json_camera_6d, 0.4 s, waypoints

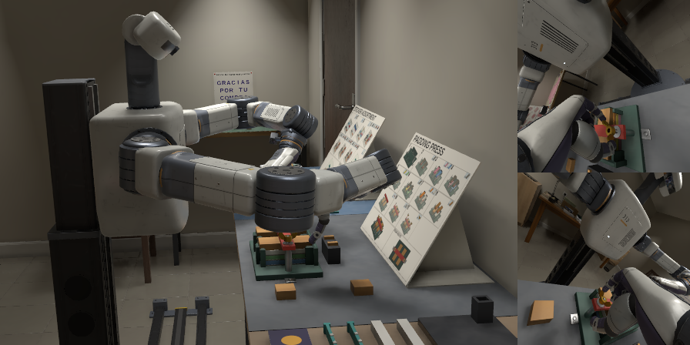R 88 125 1369, -30 88 37, -82 -44 36, 33, tips 15 14 125, 15 80 125, 6 44 74, -10 40 66, -21 39 60. L 48 77 1613, 17 99 0, 81 -14 57, 25, tips 16 -20 124, 15 -74 126, 6 -45 63, -10 -42 56, -22 -42 51. Base. Camera 1328, -3 -98 -21
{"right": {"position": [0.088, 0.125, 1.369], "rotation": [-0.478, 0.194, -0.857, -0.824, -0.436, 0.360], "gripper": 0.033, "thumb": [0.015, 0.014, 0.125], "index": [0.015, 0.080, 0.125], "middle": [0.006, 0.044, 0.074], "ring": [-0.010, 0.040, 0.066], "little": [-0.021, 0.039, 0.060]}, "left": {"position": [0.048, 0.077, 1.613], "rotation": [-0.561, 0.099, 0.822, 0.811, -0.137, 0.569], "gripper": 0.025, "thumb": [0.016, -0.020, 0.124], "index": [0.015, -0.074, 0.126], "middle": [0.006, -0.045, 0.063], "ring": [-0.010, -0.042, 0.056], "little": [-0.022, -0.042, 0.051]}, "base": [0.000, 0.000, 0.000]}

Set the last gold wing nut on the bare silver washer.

{"right": {"position": [0.088, 0.125, 1.369], "rotation": [-0.478, 0.194, -0.857, -0.824, -0.436, 0.361], "gripper": 0.033, "thumb": [0.015, 0.014, 0.124], "index": [0.015, 0.080, 0.126], "middle": [0.006, 0.044, 0.074], "ring": [-0.010, 0.040, 0.066], "little": [-0.022, 0.039, 0.059]}, "left": {"position": [0.048, 0.080, 1.614], "rotation": [-0.561, 0.100, 0.822, 0.810, -0.137, 0.570], "gripper": 0.009, "thumb": [0.016, -0.028, 0.123], "index": [0.016, -0.065, 0.124], "middle": [0.006, -0.044, 0.063], "ring": [-0.011, -0.042, 0.057], "little": [-0.021, -0.041, 0.051]}, "base": [0.000, 0.000, 0.000]}
